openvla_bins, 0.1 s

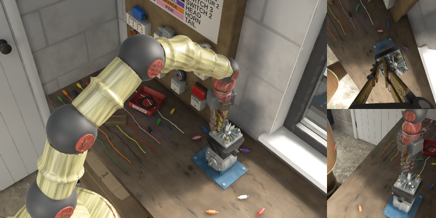R 198 62 1382, -2 68 73, 96 -20 21, 12. Base. Camera 1306, 2 -68 -73

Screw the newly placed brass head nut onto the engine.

128 128 128 128 149 152 0 128 128 128
